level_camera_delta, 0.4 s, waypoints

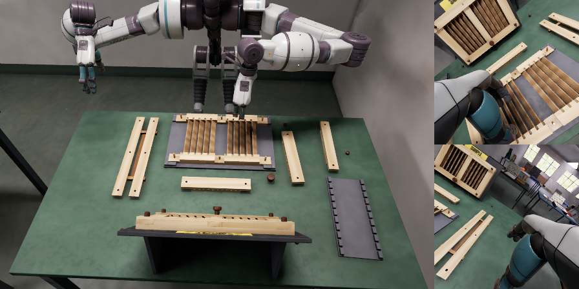R -498 776 1013, 0 100 0, -4 0 -100, 119, tips 21 -14 152, 30 130 154, 6 130 155. L 94 869 945, 4 93 36, 11 -36 93, 52, tips 21 -21 153, 34 -94 155, 9 -94 155. Base. Camera 1055, 0 76 65, 100 0 0

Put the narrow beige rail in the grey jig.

R500500500500500500500t500500500i500500500m500500500 L615512479485440496499t500499500i500501500m500500500 B500500500
